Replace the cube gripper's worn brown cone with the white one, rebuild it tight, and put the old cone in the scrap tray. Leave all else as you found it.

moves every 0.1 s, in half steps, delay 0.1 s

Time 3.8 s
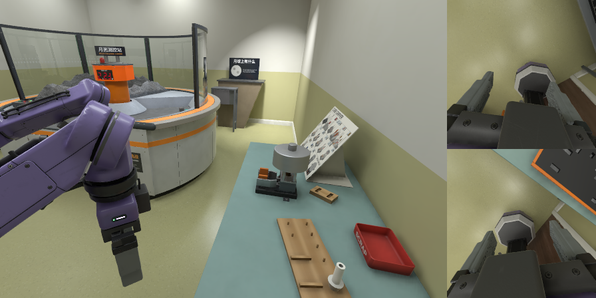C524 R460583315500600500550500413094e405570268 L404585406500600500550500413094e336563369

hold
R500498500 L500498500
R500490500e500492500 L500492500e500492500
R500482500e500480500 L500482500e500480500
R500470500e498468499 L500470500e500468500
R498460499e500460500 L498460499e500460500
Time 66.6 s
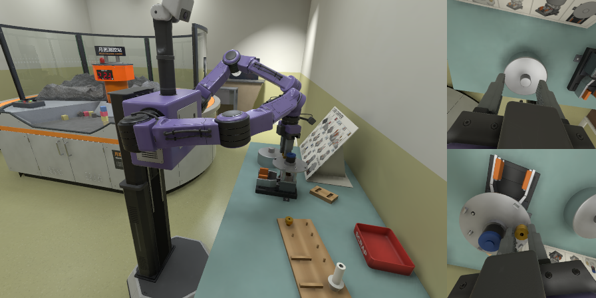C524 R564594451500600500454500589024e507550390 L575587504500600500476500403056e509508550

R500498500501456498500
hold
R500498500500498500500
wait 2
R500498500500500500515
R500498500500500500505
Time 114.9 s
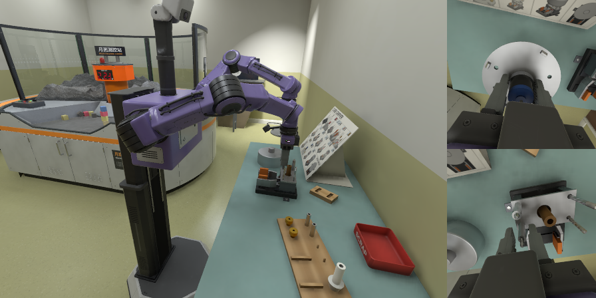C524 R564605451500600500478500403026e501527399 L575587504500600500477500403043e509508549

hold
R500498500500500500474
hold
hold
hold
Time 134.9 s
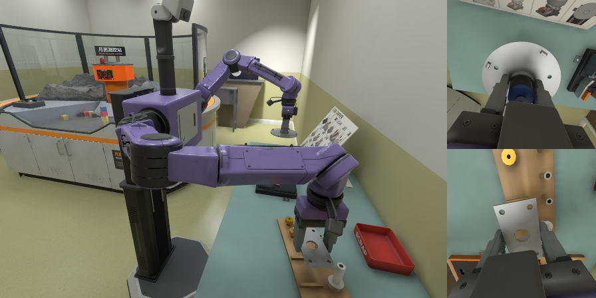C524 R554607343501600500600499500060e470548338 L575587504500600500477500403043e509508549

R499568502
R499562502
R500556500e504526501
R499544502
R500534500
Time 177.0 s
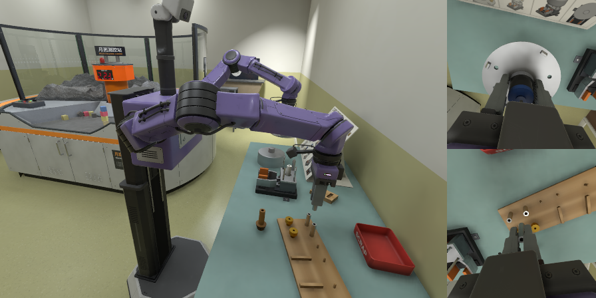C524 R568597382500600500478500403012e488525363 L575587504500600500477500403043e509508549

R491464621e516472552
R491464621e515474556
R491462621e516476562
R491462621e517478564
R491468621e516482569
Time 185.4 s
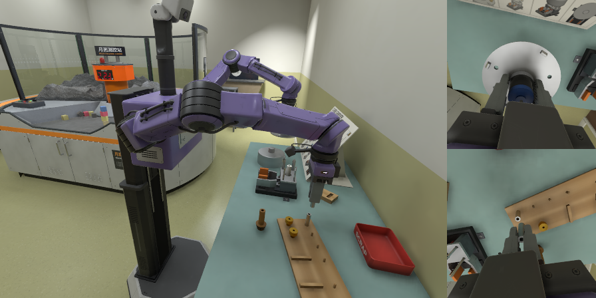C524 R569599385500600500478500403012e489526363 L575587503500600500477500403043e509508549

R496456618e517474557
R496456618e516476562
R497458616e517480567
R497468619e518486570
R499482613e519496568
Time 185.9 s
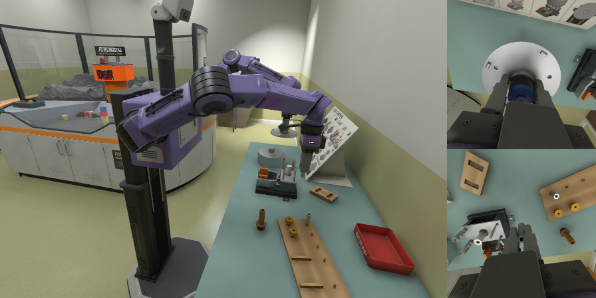C524 R568589412500600500478500403012e493520377 L575587504500600500477500403043e509508549

R498494578
hold
hold
hold
hold
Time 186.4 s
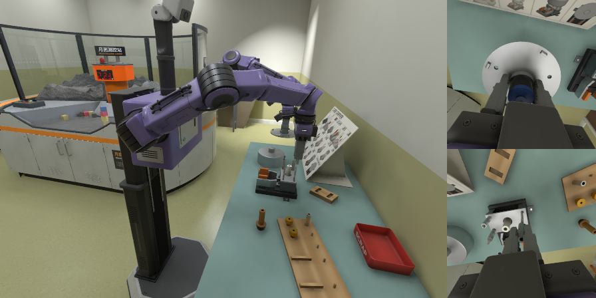C524 R569587427500600500478500403012e496520386 L575587504500600500477500403043e509508549

R497508501
R499516502
R498524499
R499524497
R498518499
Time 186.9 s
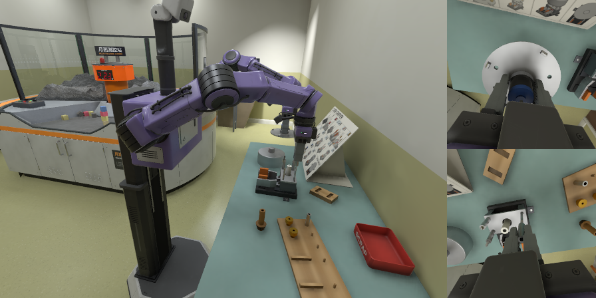C524 R568589427500600500478500403012e496520386 L575587504500600500477500403043e509508549

hold
hold
hold
hold
R500530500
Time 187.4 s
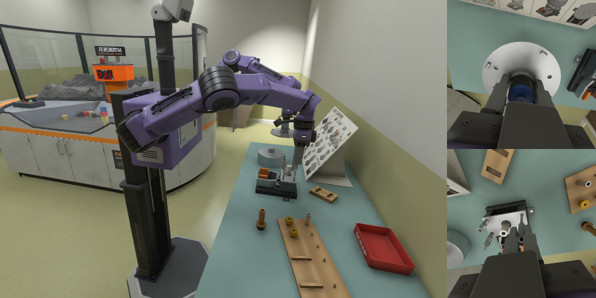C524 R568592427500600500478500403012e497521386 L575587504500600500477500403043e509508549

R500562500
R498578499e516532494
R499566497
R498540499
hold
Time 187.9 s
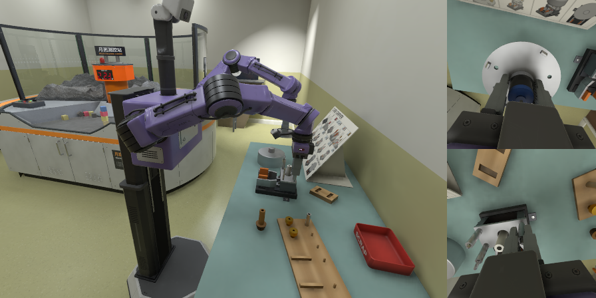C524 R569604427500600500478500403012e499526385 L576587504500600500477500403043e509508549

hold
hold
hold
R500502500500500500515
R500502500500500500514
hold
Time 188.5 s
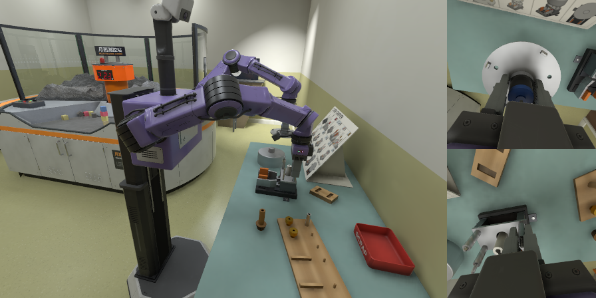C524 R568605427500600500478500403026e499526385 L575587504500600500477500403043e509508549

hold
R497484501
R498460499
R500438500
R500428500
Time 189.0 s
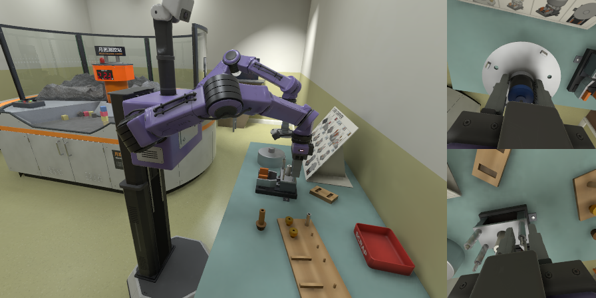C524 R568603427500600500478500403026e499525385 L575587504500600500477500403043e509508549

R498434482
R500452447e483486464
R501484416
R501518402
R501544402
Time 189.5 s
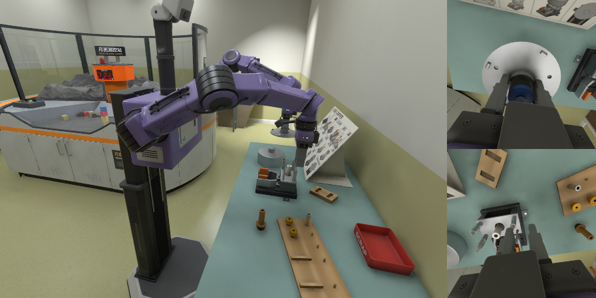C524 R569591420500600500478500403026e495521381 L575587504500600500477500403043e509508549

R500554406
R500556411e491530448
R500556411
R501556409
R501556409
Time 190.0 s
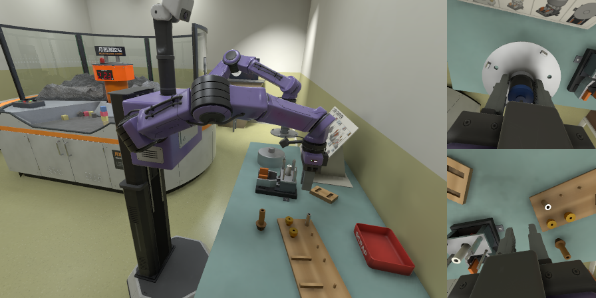C524 R569603396500600500478500403026e492527367 L575587504500600500477500403043e509508549

R500546425
R500526457
hold
hold
hold
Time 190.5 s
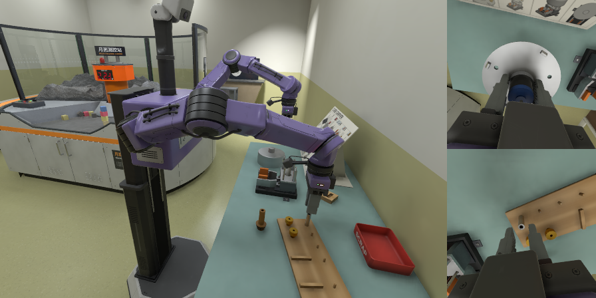C524 R569611384500600500478500403026e491531363 L575587504500600500477500403043e509508549

hold
R498516499
R497534501e505518496
R499550502e508528496
R500552500
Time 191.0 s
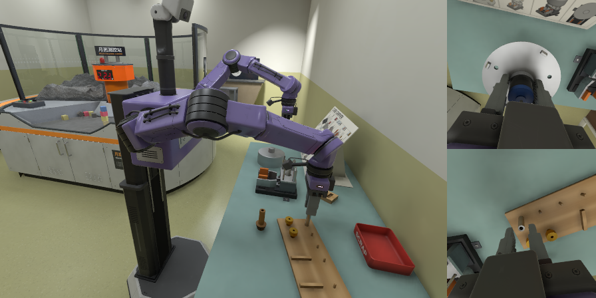C524 R569613384500600500478500403026e492532363 L575587504500600500477500403043e509508549

R500538500
hold
hold
hold
R498500499
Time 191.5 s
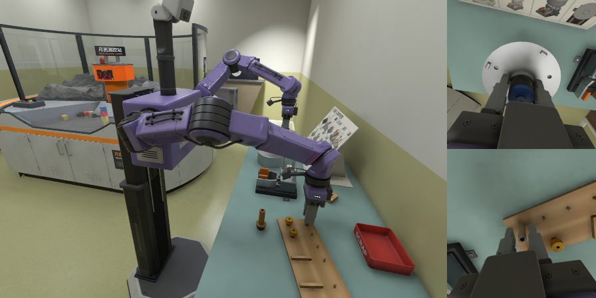C524 R569621385500600500478500403026e493535363 L575587504500600500477500403043e509508549

R498500499500500500474
hold
hold
hold
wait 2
R500464500
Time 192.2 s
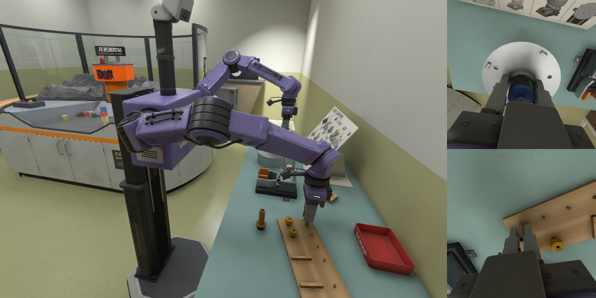C524 R569621385500600500478500403012e493535363 L575587504500600500477500403043e509508549

R499432504
R492416533
R481428567
R477438591e495460525
R476442597
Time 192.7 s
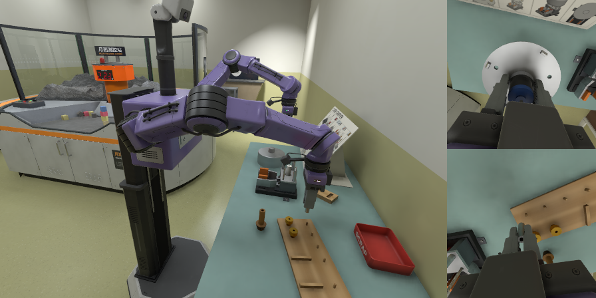C524 R568608390500600500478500403012e491528365 L575587504500600500477500403043e509508549

R476442597502500501500
R475442594
R474442596
R476444597e499468545
R476456600e503476545
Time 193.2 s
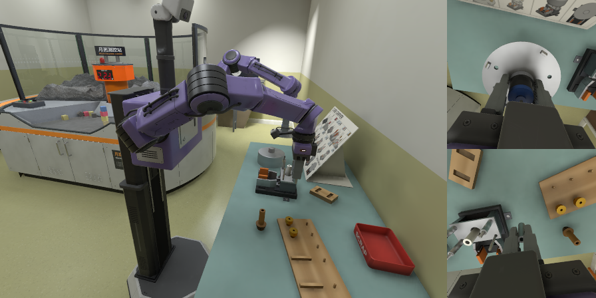C524 R563595412500600500478500403012e491519373 L575587504500600500477500403043e509508549

R477472595e506482545
R483488565
R490496532
hold
hold
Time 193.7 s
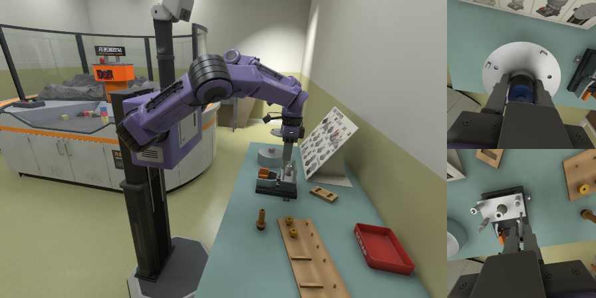C524 R558589429500600500478500403012e492515382 L575587504500600500477500403043e509508549

hold
R498508499
R498516499
R498524499
R500526500
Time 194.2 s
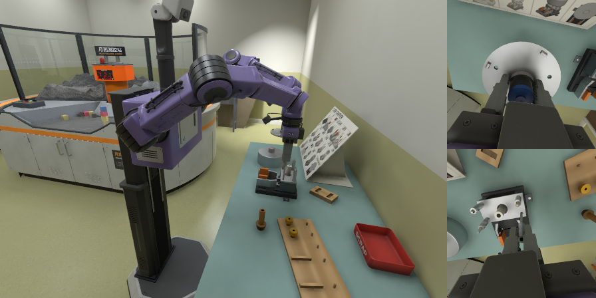C524 R558590429500600500478500403012e492515382 L575587504500600500477500403043e509508549

R500518500
R500508500
hold
hold
R498526499
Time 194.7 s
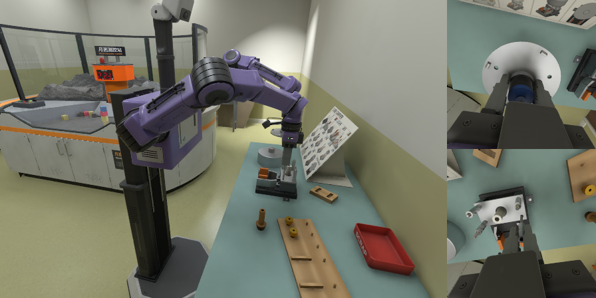C524 R559594429500600500478500403012e493517382 L575587504500600500477500403043e509508549

R498550499
R498562499e516526498
R500552500e512524496
R500532500
hold
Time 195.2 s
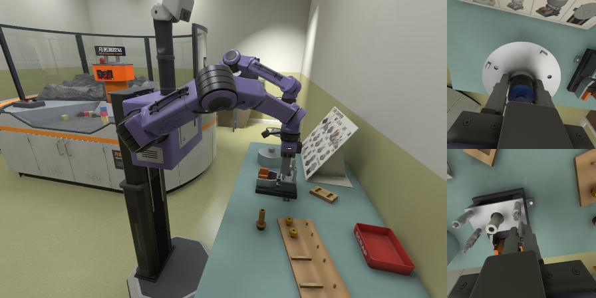C524 R559604429500600500478500403012e495520382 L575587504500600500477500403043e509508549

hold
hold
hold
R498500499500500500514
hold
hold
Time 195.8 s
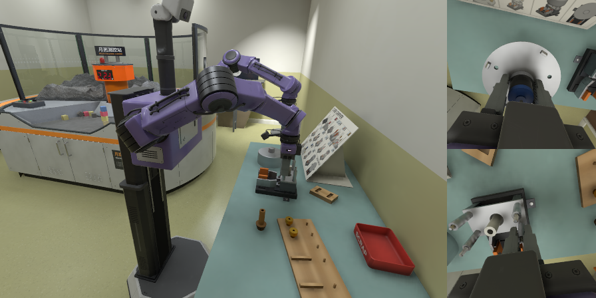C524 R559605429500600500478500403017e495521382 L575587504500600500477500403043e509508549

hold
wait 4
R500486500
R500460500
R499438502 L496498478
R497428501 L491498438
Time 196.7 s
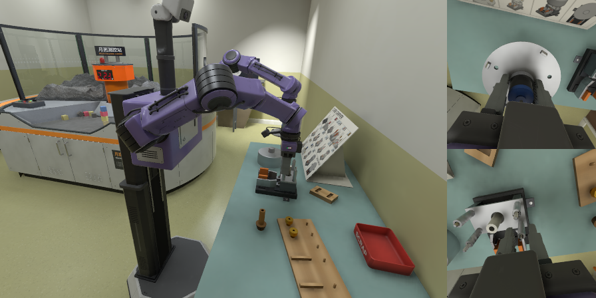C524 R559601429500600500478500403026e495520382 L575587504500600500477500403043e509508549

R496438478500500500508e480480484 L485500401
R494460438e476488457 L484500381
R493492406e473500436 L484500376
R492522393e474508432 L484500376
R492544393e477518434 L482502380
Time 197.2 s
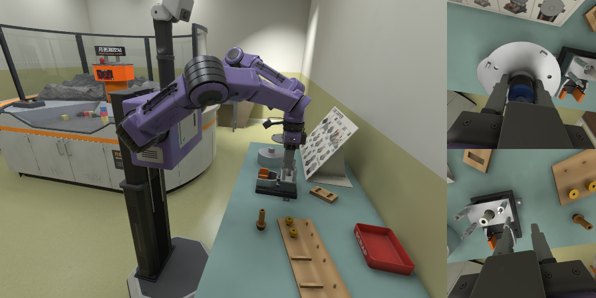C524 R558592418500600500478501403034e489516376 L572588481500600501477501403043e513505536

R492552398e479524438 L483502382
R490554397e478528439 L483502382
R490554397e479530442 L484500381
R491554395e477532444 L485504379
R491554395e479532449 L484510381
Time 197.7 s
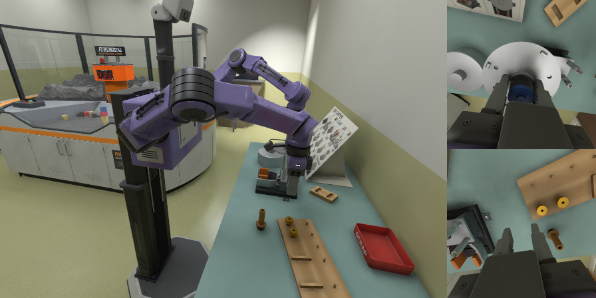C524 R556604394500600500478500403034e484521361 L568589454500600501477500403043e516507516

R493554396e478534454 L486514406
R492554398e479536457 L492508447
R493544418
R495524453
L501496503
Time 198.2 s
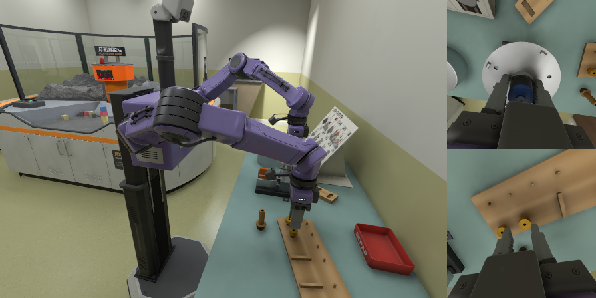C524 R554616372500600501478501403034e479529351 L566591439500600500477500403043e517512503

hold
hold
hold
R499528502 L500506500
R499550502 L499514502
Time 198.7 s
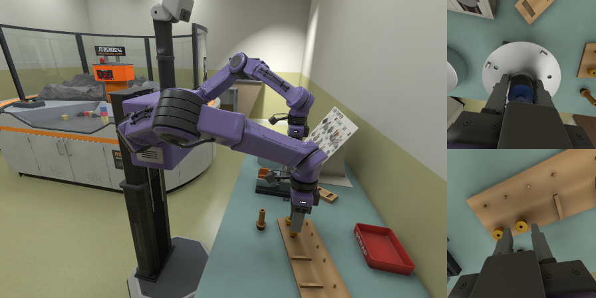C524 R554616372500600500478500403034e479530350 L566591439500600500477500403043e517512503

R499548502 L499522502
L500522500
L500516500
hold
hold
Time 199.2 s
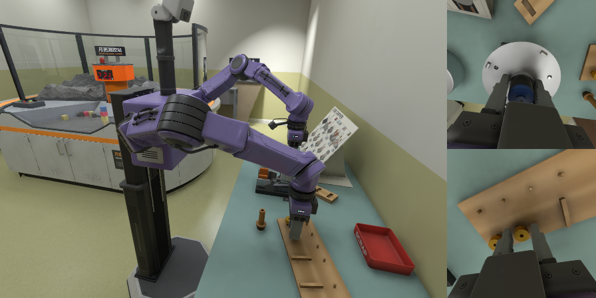C524 R554623372500600500478500403034e481532350 L566596439500600500477500403043e518513502

hold
hold
R500500500500500500466 L499504502
L497512501
L497512501
hold
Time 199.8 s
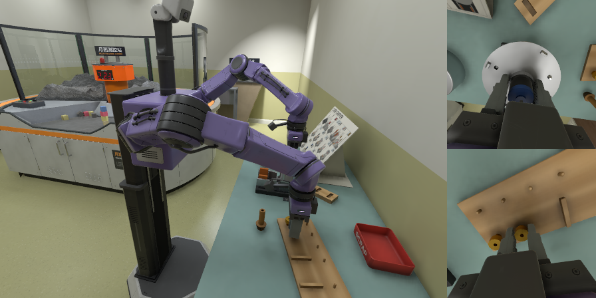C524 R554623372500600500478500403023e481532350 L566597439500600500477500403043e519513502

hold
L500498500
hold
hold
L500500500500500500514
hold
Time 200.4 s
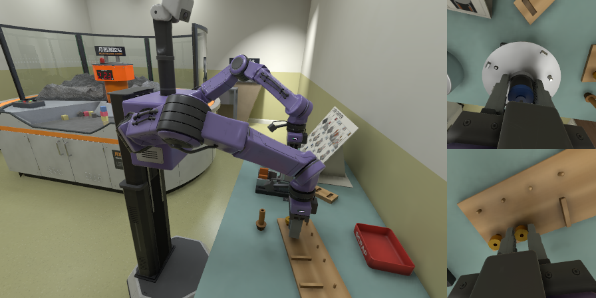C524 R554623372500600500478500403023e481532350 L566598439500600500477500403043e519514502

hold
hold
R500486500
R500464500
R499444502e483480496
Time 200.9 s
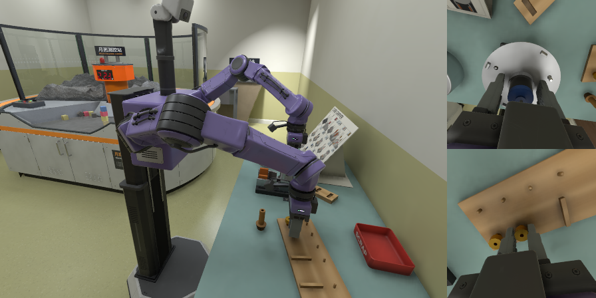C524 R554622372500600500478500403023e481532350 L566598439500600500477500403057e519514502

R499434502e483478496
R500438514500478500500e488482499 L499484502
R505444542500438500500e501490506 L499458502
R509452566498404499500e511496512 L500432500
R510454579497386501500e519504515 L501422503
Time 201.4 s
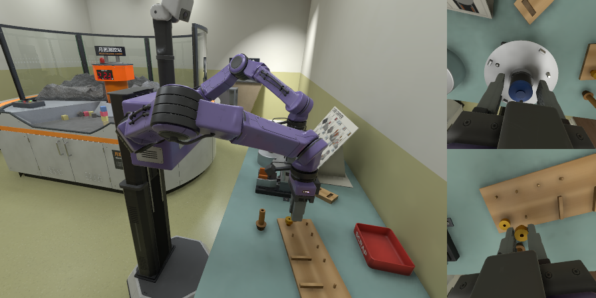C524 R554609376500600500500500400023e478528350 L566593439500600500477500403057e518513502

R509454580499382502500 L498430525
R509456580500382500500 L494450563
R510456579500382500500e526506522 L492476598e485464586
R509456580500382500500e528510523 L491502617
R510454582500382500500e530510527 L490524623
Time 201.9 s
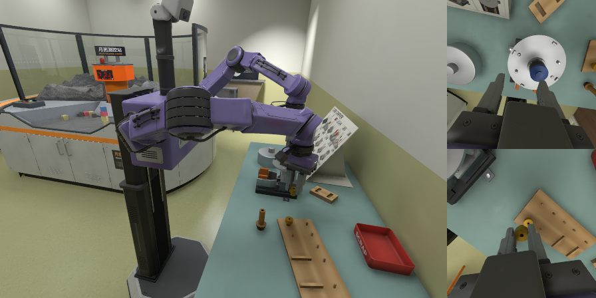C524 R557599394500600500580500440023e483528354 L565582450501600500477500403057e514505511

R510456582500382500500e532512531 L490542619
R510456579500382500500e531510536 L491550614
R508456578500382500500e532510538 L490554611
R508456578500382500500e533510541 L489554613
R508456578500382500500e533512544 L489552613
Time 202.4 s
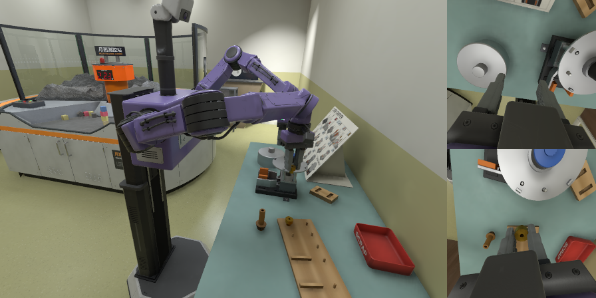C524 R559587414500600500592500538023e492531364 L564593480500600500477500403057e511504537

R509458580500384500500e534514550 L487552612
R509458583500386500500e534514557 L488552610
R510466586500386500500e534518561 L490544590
R511476584501384498500e532522563 L494526552
R510490582501384498500e533528566
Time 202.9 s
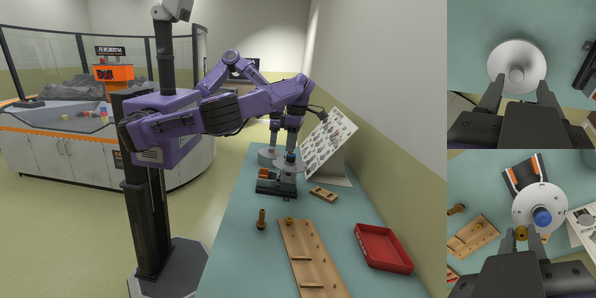C524 R561579431500600500535501594023e499534374 L562603501500600499477500403057e508507551

R510500579501382498500e530534566
R509512576500382500500e526544566 L501498498
R509530573500382500500e522554561
R506536559500406500500e516550547
R502526533501444498500
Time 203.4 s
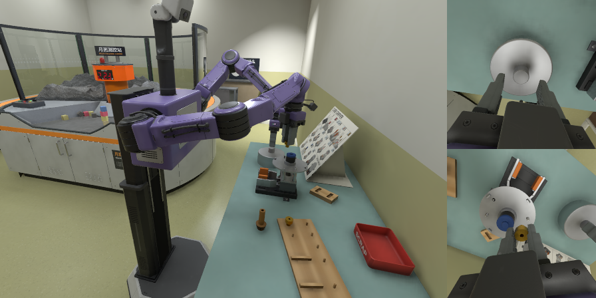C524 R564582449499600500446500584023e505542389 L562603502500600500477500403057e508508552

R501510510
hold
hold
hold
R499530502
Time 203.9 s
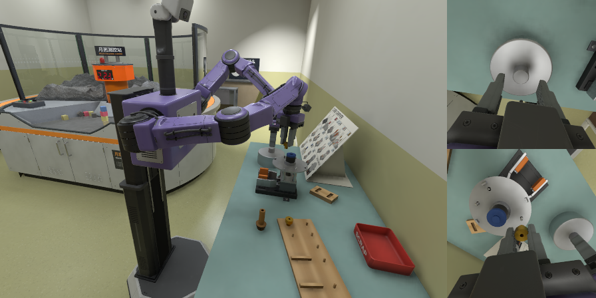C524 R564584451500600500433500574023e507546392 L562603501500600500477500403057e508508552

R500556500
R498562499
R499546497
R498526499
hold
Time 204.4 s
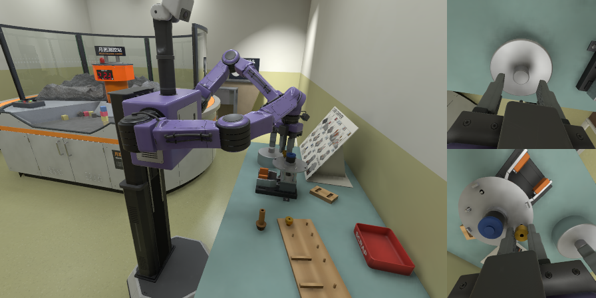C524 R564594451500600500433500575023e507552390 L562603502500600500477500403057e508508552

hold
hold
R500504500500548500500e500496500
R500504500500598500500
R500504500500632500500
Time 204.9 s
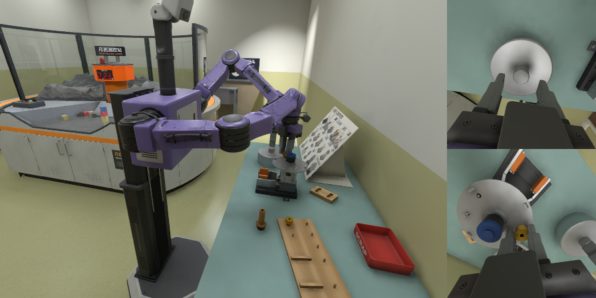C524 R564594451500600500446500584023e507551390 L562603502500600500477500403057e508508552

R500504500500638500500e494462498 L500500500
R500504500500640500500
R500504500502640501500e497466505
R500504500502640501500
R500504500502640501500e493462507
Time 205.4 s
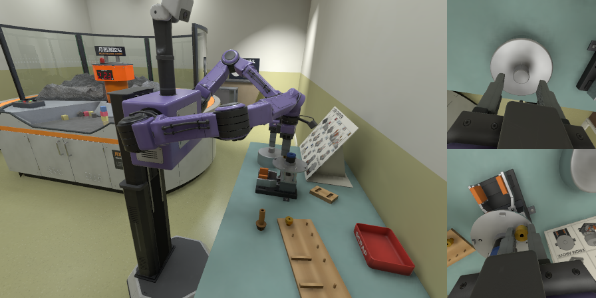C524 R564594451501600500548500588023e506543390 L562603502500600500477500403057e508508552

R500504500500640500500
R500502500500640500500e491464511
R497502501500640500500
R497502501502638501500
R497502501502638501500e489464517
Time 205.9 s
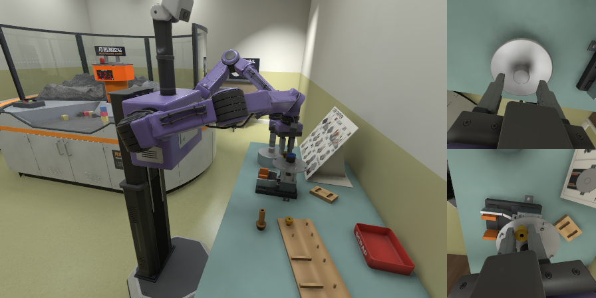C524 R564594451500600500600500497023e504534393 L562603502500600500477500403057e508508552

R497502501500638500500
R497502501500640500500
R497502501500640500500e488468525
R497502501502640501500
R499502502502638501500
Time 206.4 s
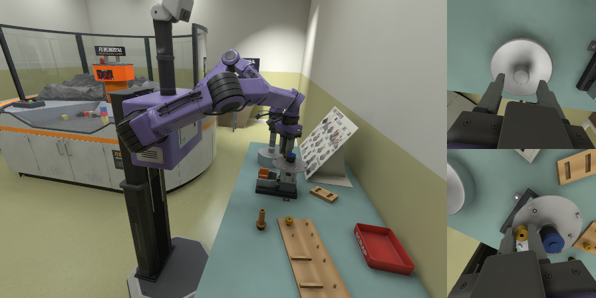C524 R564594451501600500543500410023e500525397 L562603502500600500477500403057e508508552

R499502502502638501500
R499502502500638500500e485472533
R499502502500638500500
R499502502500638500500
R499502502500638500500e482480538
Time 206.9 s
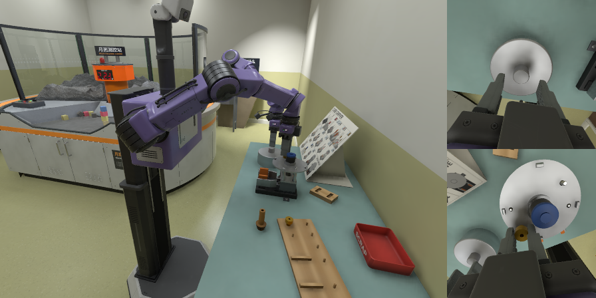C524 R564594451500600500440500420023e497519404 L562603502500600500477500403057e508508552

R499502502500630500500
R499502502500590500500
R499502502500544500500
hold
hold
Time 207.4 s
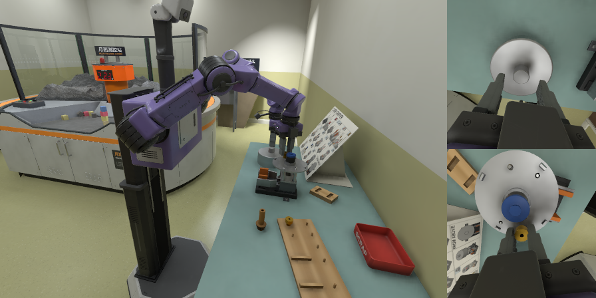C524 R564594451500600500402500480023e494515411 L562603502500600500477500403057e508508552

hold
R499502502500500500514
R499502502500500500506
hold
hold
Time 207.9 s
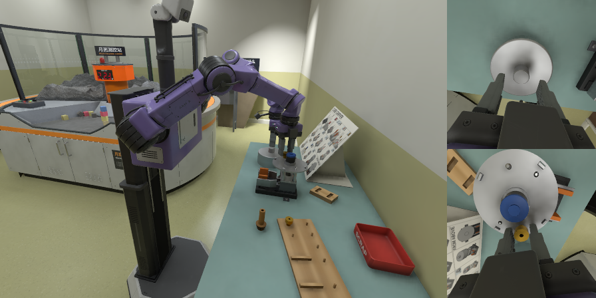C524 R564595451500600500402500481029e494515412 L562603502500600500477500403057e508508552

R500498500500474500500
R500498500500428500500
R500500500500390500500e516516465
R498500499500370500500
R499500497500366500500
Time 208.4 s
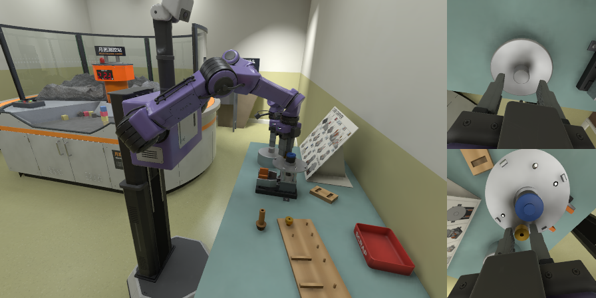C524 R564595452500600500421500438029e495516409 L562603502500600500477500403057e508508552

R501500498500364500500e517526463
R500500500499364502500
R500500500500364500500
R500500500500364500500e517532468
R500500500500364500500
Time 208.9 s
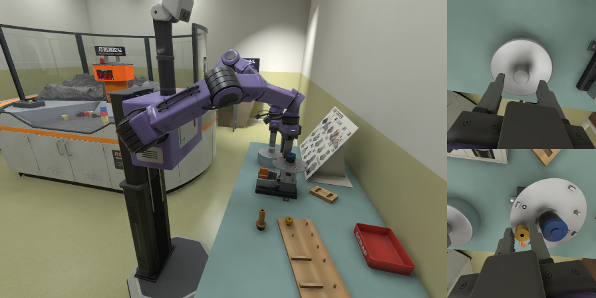C524 R564595451500600500516500401029e499522401 L562603502500600500477500403057e508508552

R500500500500364500500
R500498500500366500500e516536477
R500500500500366500500
R500500500498366499500e513540480
R498500499498364499500
